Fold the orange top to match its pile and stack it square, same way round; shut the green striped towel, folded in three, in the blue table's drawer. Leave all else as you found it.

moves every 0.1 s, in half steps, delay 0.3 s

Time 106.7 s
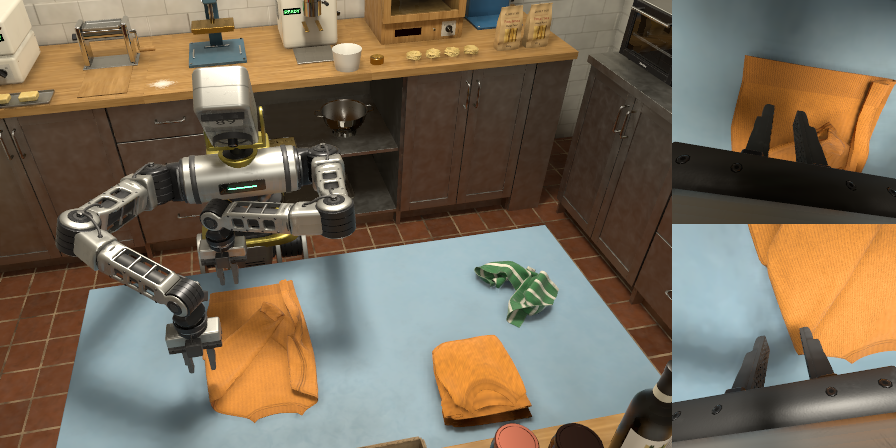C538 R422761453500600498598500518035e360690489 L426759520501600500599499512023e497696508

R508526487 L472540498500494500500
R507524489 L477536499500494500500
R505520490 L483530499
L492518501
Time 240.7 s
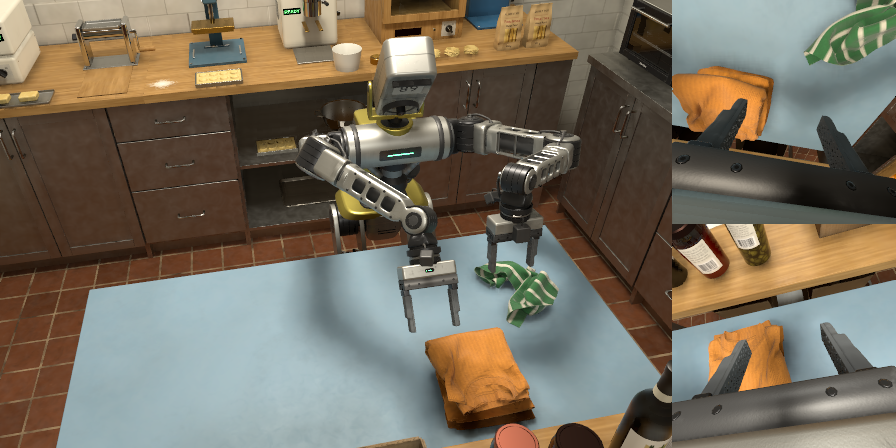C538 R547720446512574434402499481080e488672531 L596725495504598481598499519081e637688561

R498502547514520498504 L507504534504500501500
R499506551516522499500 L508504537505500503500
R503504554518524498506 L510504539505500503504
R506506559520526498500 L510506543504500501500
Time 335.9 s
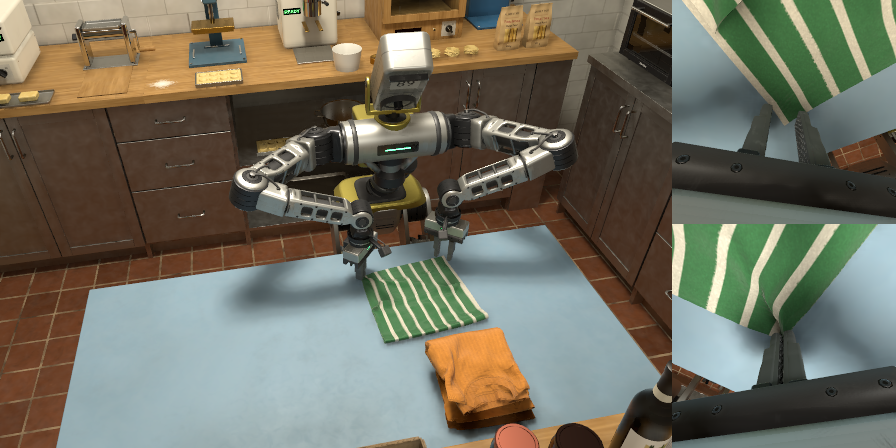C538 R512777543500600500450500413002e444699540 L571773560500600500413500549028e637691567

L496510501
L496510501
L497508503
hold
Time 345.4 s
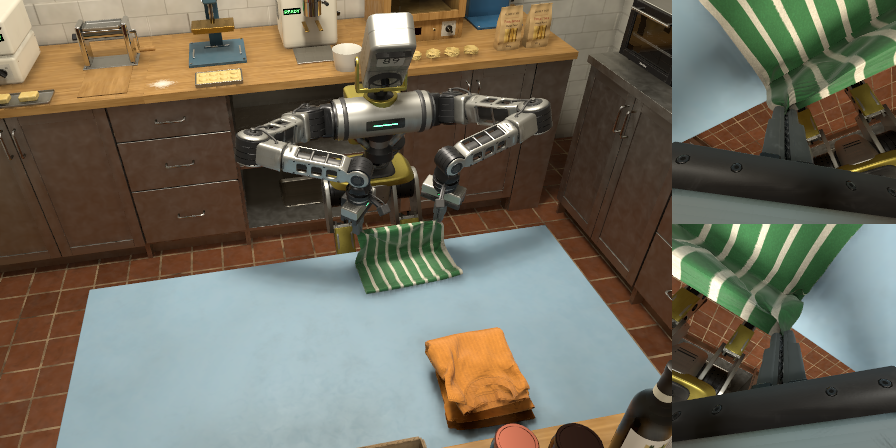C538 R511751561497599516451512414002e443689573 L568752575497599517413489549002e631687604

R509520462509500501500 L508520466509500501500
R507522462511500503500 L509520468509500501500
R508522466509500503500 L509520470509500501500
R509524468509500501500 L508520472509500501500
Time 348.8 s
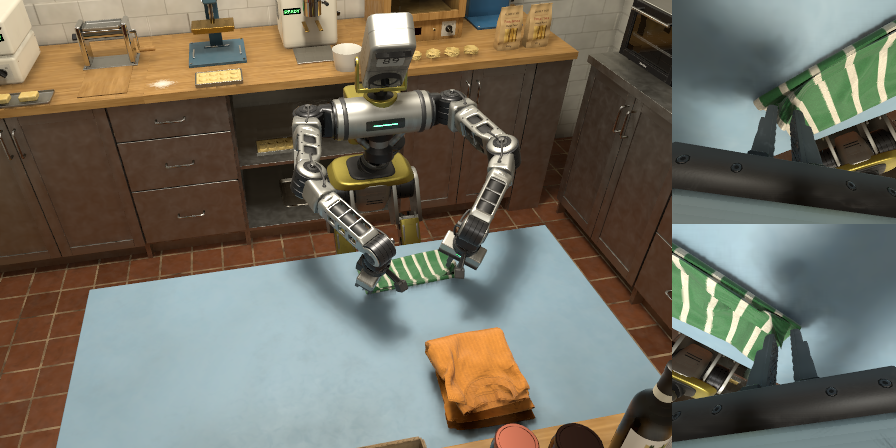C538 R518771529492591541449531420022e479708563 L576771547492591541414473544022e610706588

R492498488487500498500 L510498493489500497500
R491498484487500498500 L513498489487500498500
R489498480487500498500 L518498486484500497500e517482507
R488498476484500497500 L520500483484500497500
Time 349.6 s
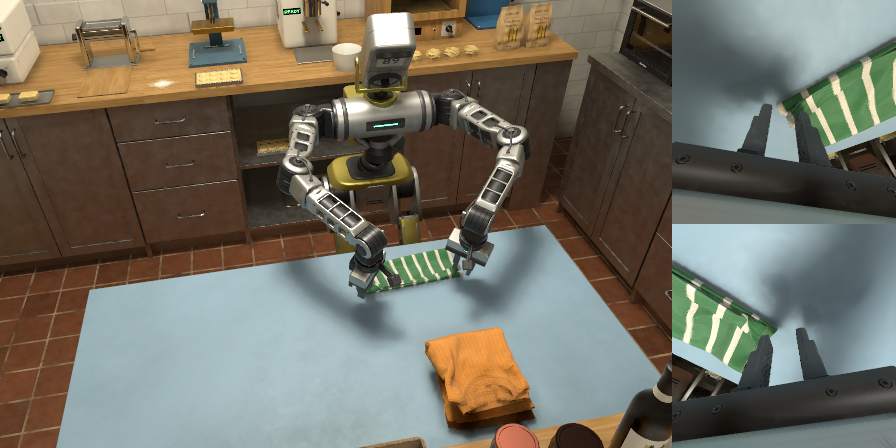C538 R515770523495597524450519415028e470704563 L581770543496597524413484547028e617701591

R492486494489500497500 L510488499489500499500
R492480496491500497500 L509482501489500499500
R493474498491500499500e481476506 L506474500491500499500
R494468500491500499500 L506466500491500497500
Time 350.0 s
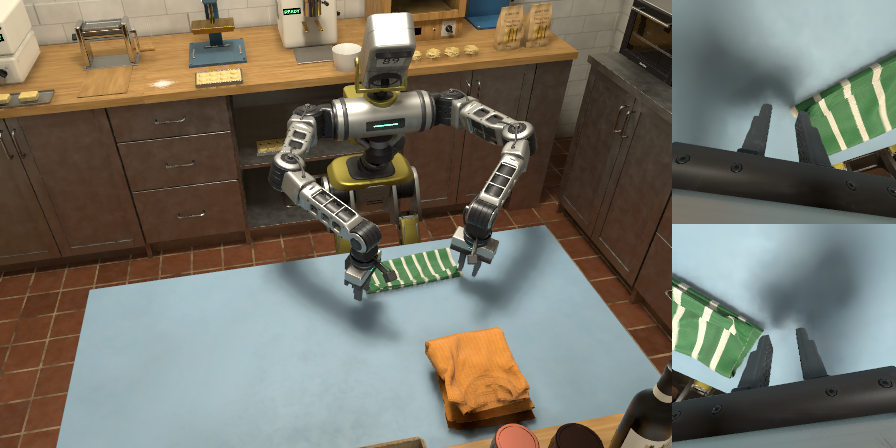C538 R512769520497599512451509414028e465702564 L585769540498599513413492549028e621699593

R496462501491500499500 L507462502491500497500
R495458504491500499500 L504458505491500499500
R496460506491500499500 L502460506491500499500
R497474505 L499474504
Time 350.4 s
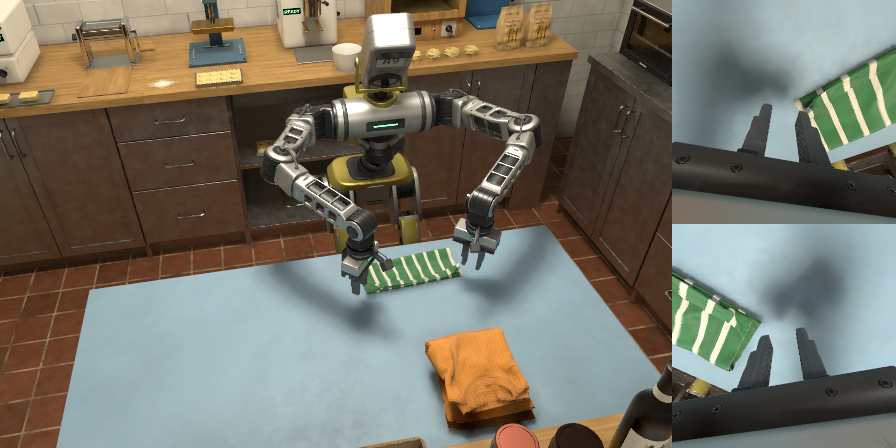C538 R511764519499600506451504413028e460697565 L586764540499600506413496549028e625695596

hold
hold
hold
L500500500
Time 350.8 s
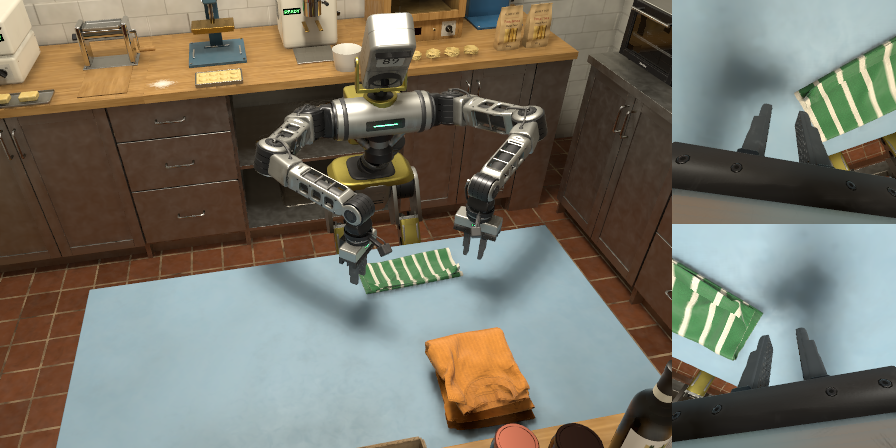C538 R510755520499600500451500413028e456693567 L587756541500600500413500549028e628691599

hold
L499500498
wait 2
L502500499
hold
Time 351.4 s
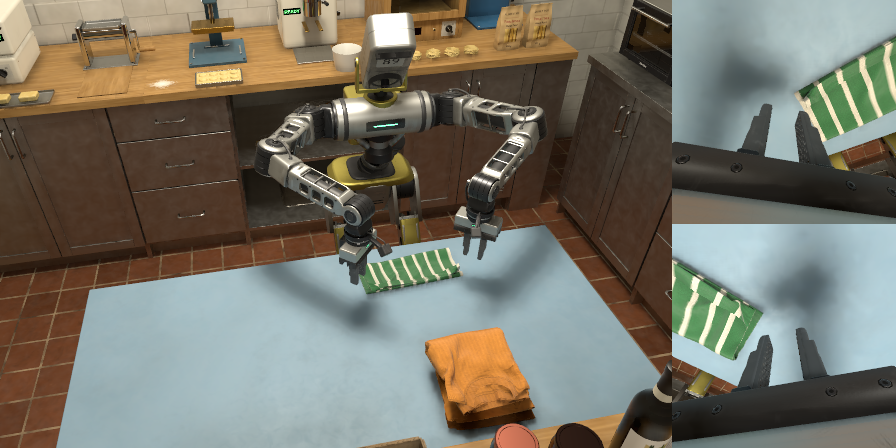C538 R510756520499600500451500413028e456693567 L587756541500600501413500549028e627691599

hold
R509504516499516498503 L484504509500486500503
R519506534499532498504 L469508521498472501504
R519508540500538500500 L464508524498468501500
R520510538500538500500 L468510523500470500500
R520512536500536500500 L469512522500470500500e491488497
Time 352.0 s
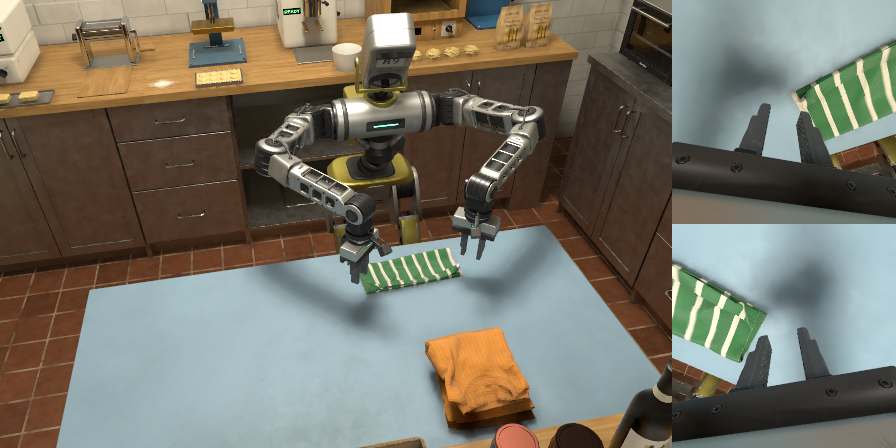C538 R511756523500600500444500417032e455693567 L585756542500600501410500543032e627691599

R520512536500536500503 L471512522500470500503
R520514538500534500500 L471514522500472500500
R520516538500530500500 L474518523500476500500
R522518537500528500500 L474518525500478500500
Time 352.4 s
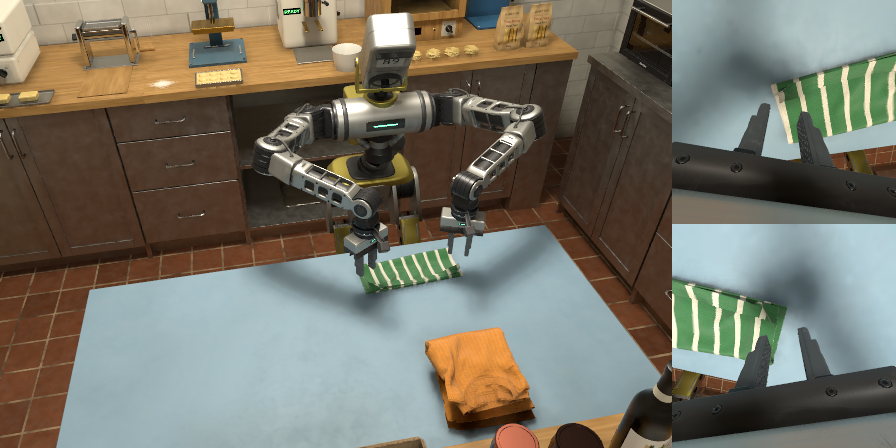C538 R516759531500600500423500437035e455692568 L577759547500600500402500520035e626689599

R522520537500528500503e512492498 L474518525500478500503
R520522536500528500500e512494498 L478520522500478500500
R518520530500528500500 L481522519500476500500
R513520521500528500500 L486522515500476500500
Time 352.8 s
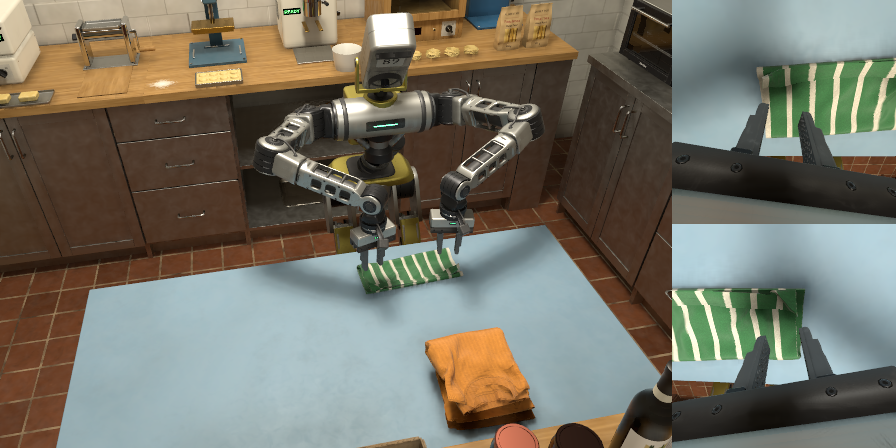C538 R521762539500600499410500456038e455692567 L571762552500600500400500502038e624688598

R509520514500526500500 L490520509500480500500
R504522507500516500500 L496522506500488500500
R503522501500506500503 L498522501500496500503
R500522500 L500520500
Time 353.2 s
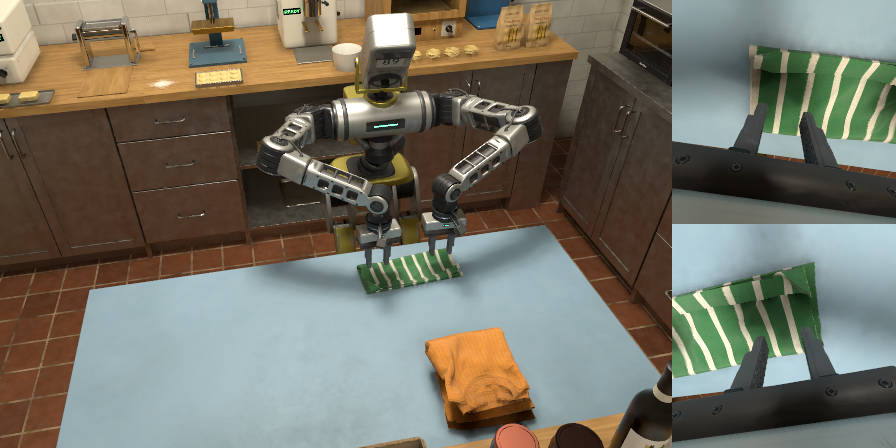C538 R524767545500600499403500476038e458691567 L568767556501600500401500484038e623689597

R500520500 L500520500
R500516500 L500518500
R500512500 L500512500
R499506503 L501504502
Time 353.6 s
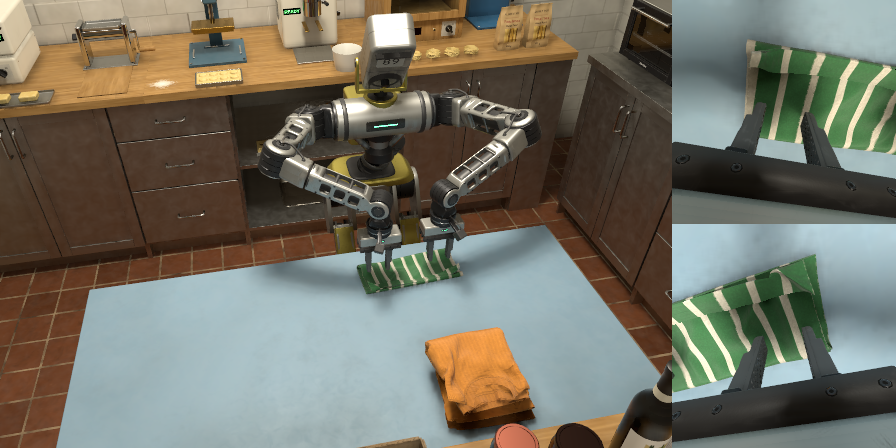C538 R524772546500600499402499481041e459693566 L567772557501600500402501481041e622691596

R498502507 L498502507
R499500509 L499500509
R497500509 L499500509
R497500509 L497500511
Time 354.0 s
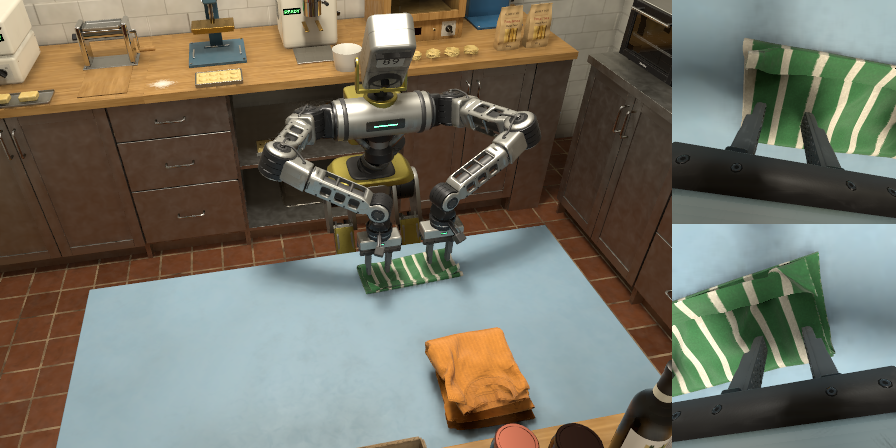C538 R524774546500600499402500481041e459695566 L567774557500600500402500481041e622693595

R495500512 L496500514
R496500514 L496500514
R496500514 L496500514
R496500514 L496500514
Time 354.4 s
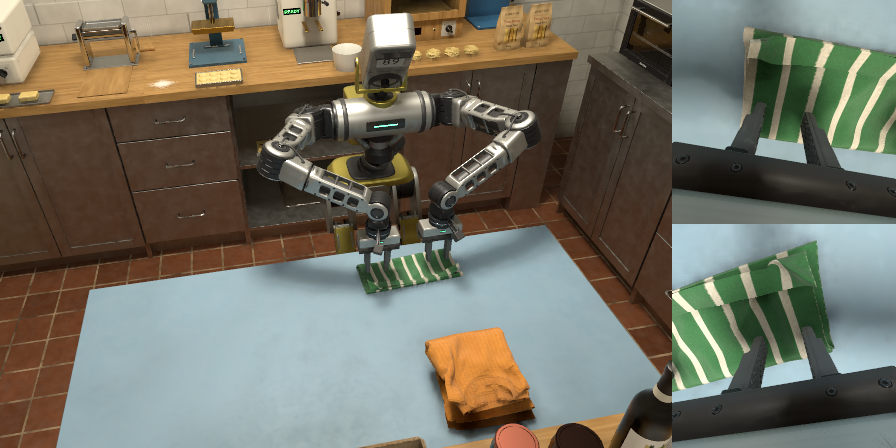C538 R524774548500600499402500481041e458695566 L567774559501600500402500481041e623692596

R496500514 L495500512
R498500513 L497500511
R499500511502500499497 L499500511
R498500507502500499496 L499500509
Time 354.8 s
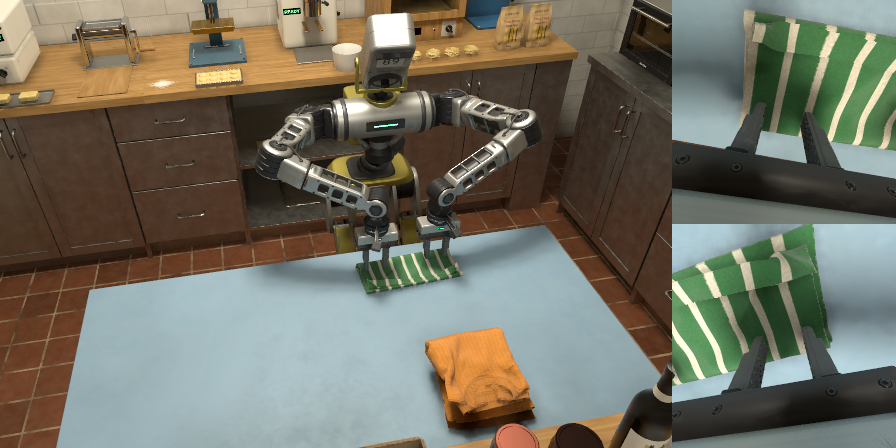C538 R523774551500600499402500481041e457694567 L566774562500600500402500481041e623692596

R498500507500500500500 L497500505500500500497
R499496504500500500503 L499496503
R499490503 L499490503
R500484500 L501484502
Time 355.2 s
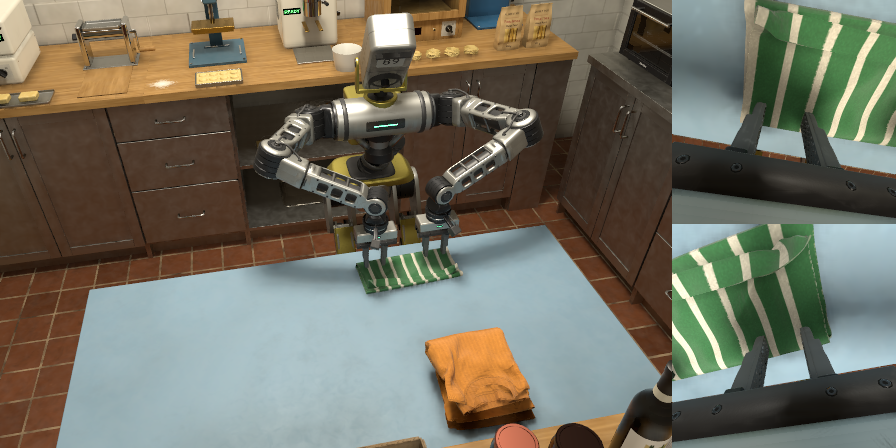C538 R522774554500600500402500481037e456694567 L565774565500600500402500481041e624691597

R500478500 L501480502
R500472500 L500474500
R501468502 L498468501500500500503
R501462502 L498462501
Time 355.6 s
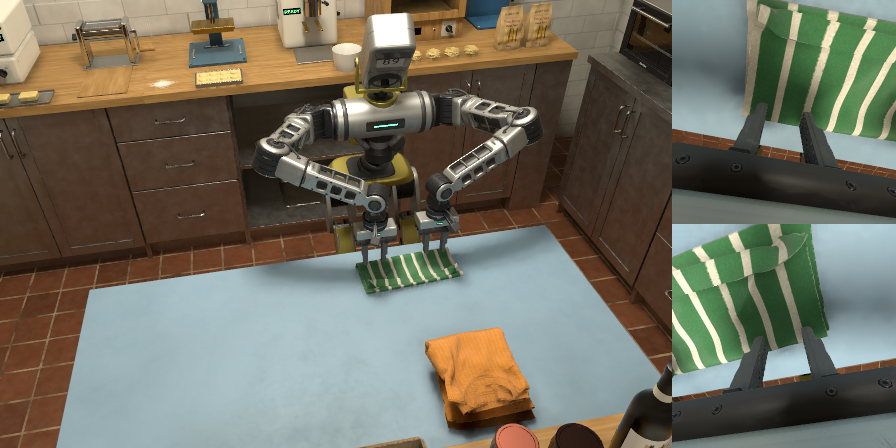C538 R522771554500600500402500481040e455693567 L565771565500600500402500481038e624690597

R500460500 L500460500
R500476500 L501474502
R500492500 L500492500500500500503
hold
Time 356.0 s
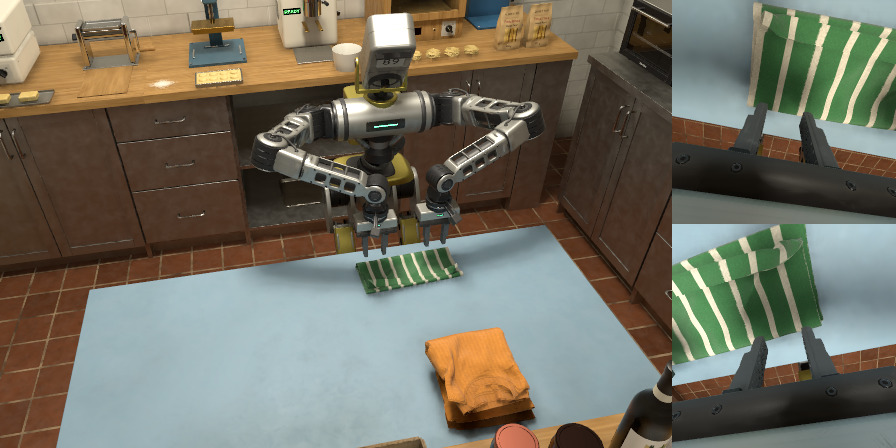C538 R522764554500600500402500481040e454690568 L565764565500600499402500481038e625687599

L500500500
hold
hold
hold
hold
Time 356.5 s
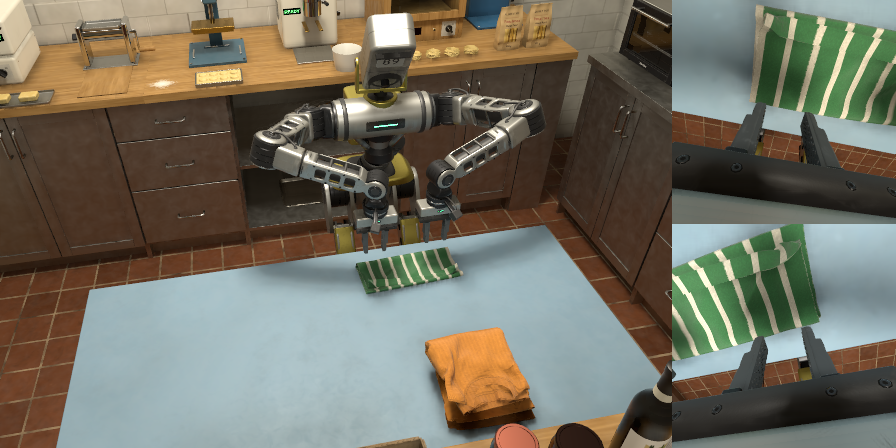C538 R522761554500600500402500481040e454688569 L565762565500600499402500481041e625686599

R502516487 L508514487e499502498
R504530473 L517528474
R506532467 L517532469503500501500
R507528468 L515528470
R506522473 L514522472
R507518475 L511518475500502500500
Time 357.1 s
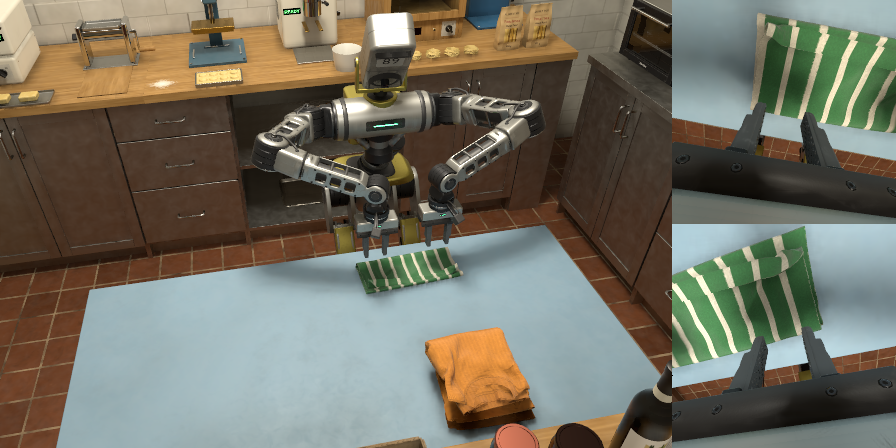C538 R523765551500600500402500481040e455690568 L567765562500600499402500481041e625687599

R507514475 L509514476
R505512477 L507512477
R505508477e514498498 L506508479
R505504477e514498498 L506506479
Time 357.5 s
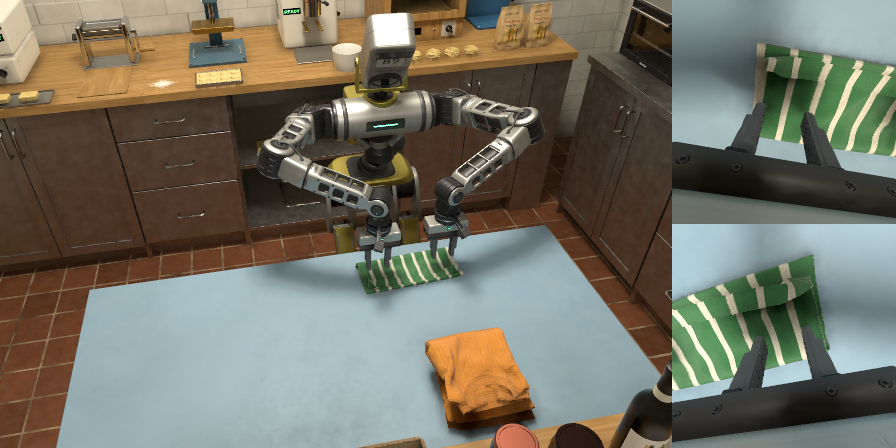C538 R524770546500600500402500481040e459694566 L570769557500600501402500481041e624691597

R505502477 L505504477
R507502477 L505502475
R506500473 L507500475
R507500470 L506500473
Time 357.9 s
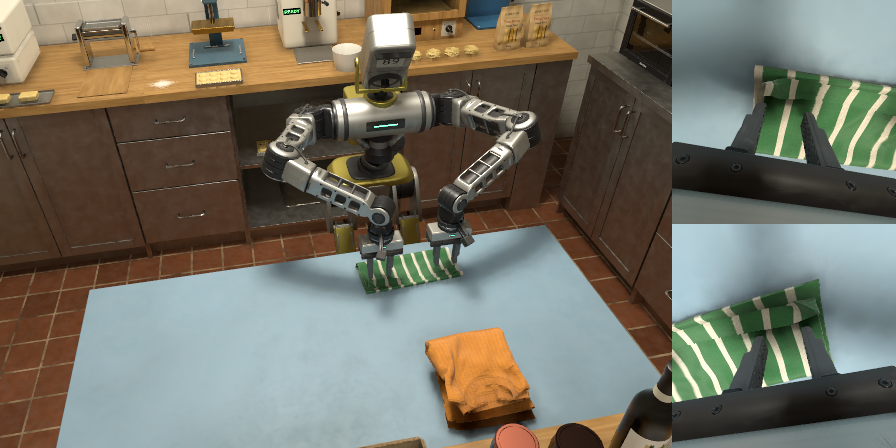C538 R525772540500600500402500481040e462695565 L571772551500600501402500481041e623693596

R509500470 L506500473
R509500470 L508500472
R507500470 L508500472500500500497
R507500470 L508500472500500500509
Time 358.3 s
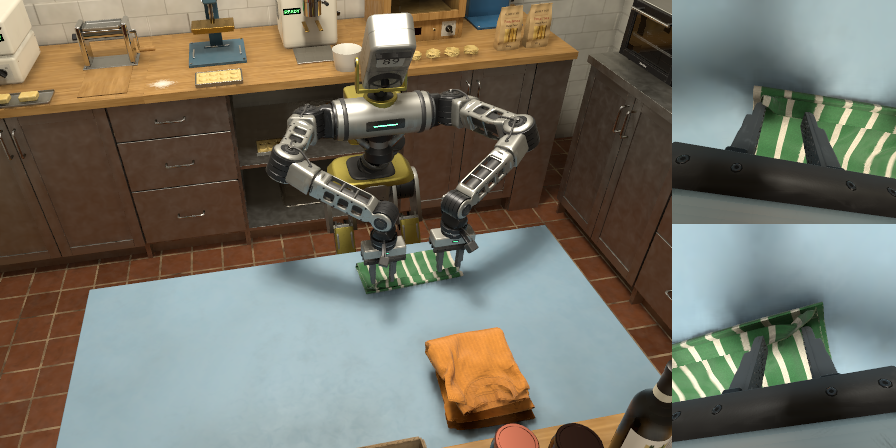C538 R527772534500600500402500481040e465696565 L573772546500600501402500481041e621695594

R508500472 L506500473
R507500475 L505500475
R505502477 L506500479
R506502479 L507500481
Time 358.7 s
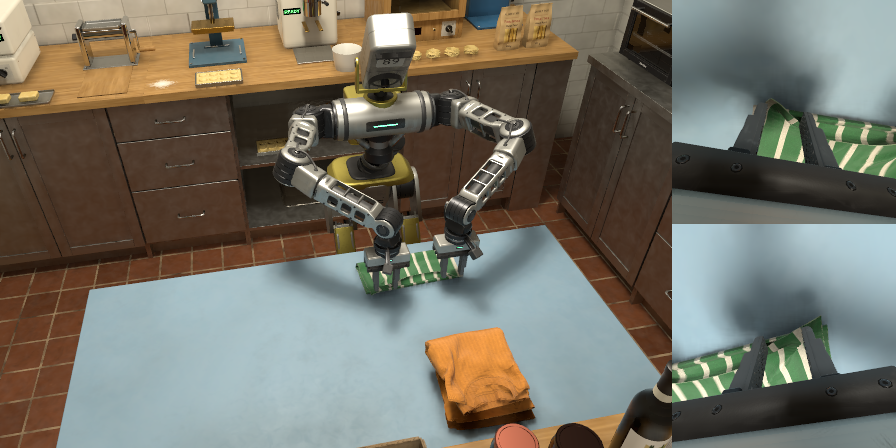C538 R529772527500600500402500481040e469698564 L575772540500600501402500481040e619697593

R505500484 L503500484
R504498486 L502498487
R503492489496500499500 L503492489496500499500
R503486491491500499500 L503486489491500499500
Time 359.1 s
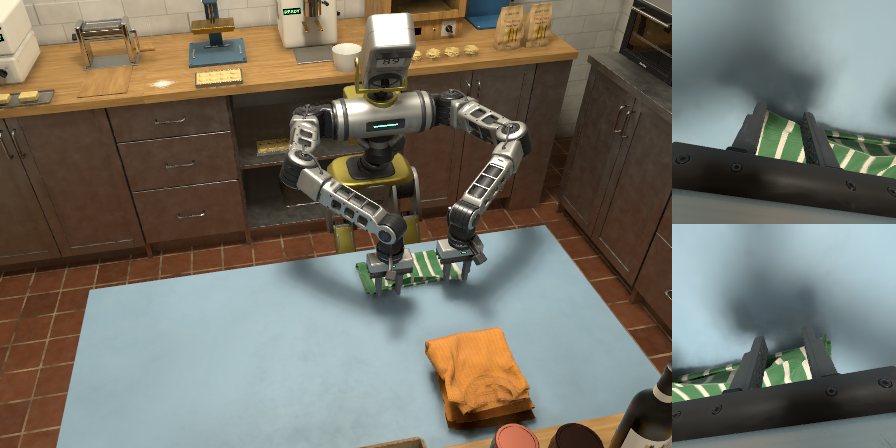C538 R530772522500600500402500481040e473700563 L576772535500600501402500481040e616698591

R501474491491500499500 L503476491491500499500
R501466491491500499500 L504468492491500499500
R502462493491500499500 L502462493491500499500
R501462496493500498500 L501460496493500498500
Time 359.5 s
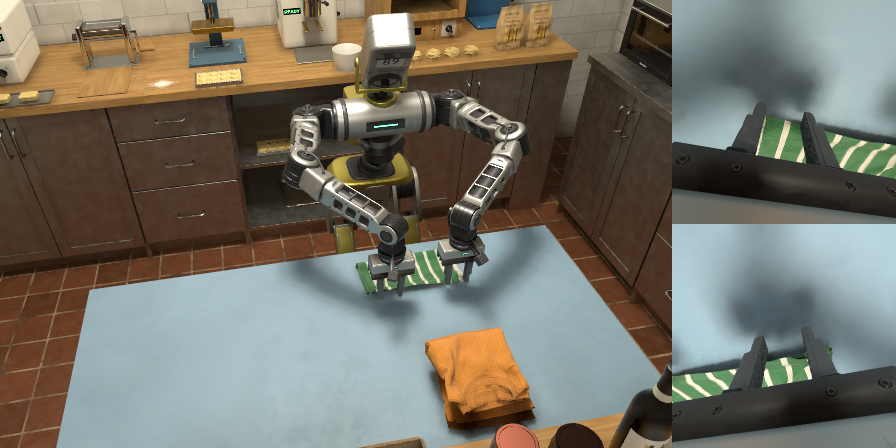C538 R531771520500600497402500481040e474699563 L576771532500600498402500482040e615697591

R499476498496500499500 L499474498495500497500
R499492498
hold
hold
